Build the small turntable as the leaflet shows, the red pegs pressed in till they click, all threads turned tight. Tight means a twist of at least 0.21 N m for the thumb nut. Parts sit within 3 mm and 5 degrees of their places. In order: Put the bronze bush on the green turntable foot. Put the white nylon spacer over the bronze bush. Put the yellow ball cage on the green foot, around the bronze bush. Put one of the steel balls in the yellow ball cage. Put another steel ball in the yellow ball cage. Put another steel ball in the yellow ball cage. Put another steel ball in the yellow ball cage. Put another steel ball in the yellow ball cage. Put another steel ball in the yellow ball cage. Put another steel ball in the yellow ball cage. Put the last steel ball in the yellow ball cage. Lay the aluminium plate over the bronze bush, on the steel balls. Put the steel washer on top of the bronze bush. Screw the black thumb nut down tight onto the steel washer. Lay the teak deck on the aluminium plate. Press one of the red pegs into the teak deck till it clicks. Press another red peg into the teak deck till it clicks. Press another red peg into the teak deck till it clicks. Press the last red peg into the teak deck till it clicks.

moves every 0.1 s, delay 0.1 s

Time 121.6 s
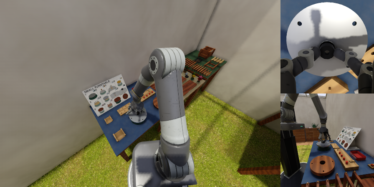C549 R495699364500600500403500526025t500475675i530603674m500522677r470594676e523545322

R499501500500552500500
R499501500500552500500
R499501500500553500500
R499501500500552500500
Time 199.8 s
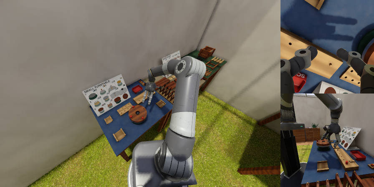C549 R528690411498600494462493408038t500468676i530625657m500529678r470624657e557562339

R517513549501507500500
R516514548501507500500
R516517545502507499500
R513519539502506499500
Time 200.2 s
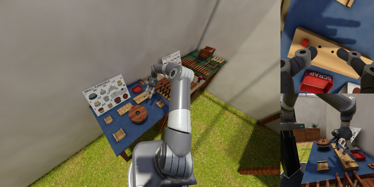C549 R536696433497600494452493413038t500468676i530625657m500529678r470625657e556580349

R509520528
R505518517
R503511507
hold
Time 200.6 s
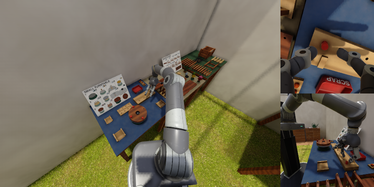C549 R539704443497600495448494414038t500468676i530625657m500529678r470625657e553598356

hold
hold
R499506501t500505500m500497500
R498512502m500496500
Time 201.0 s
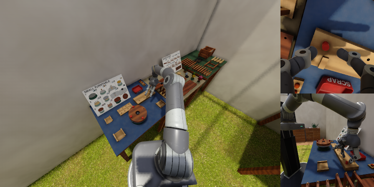C549 R539705443497600496449495414038t500468676i530625657m500529678r470625657e553597356

R499514501t500505500m500496500
R500511500t500505500m500496500
R500507499t500505500m500496500
R500504500t500505500m500496500
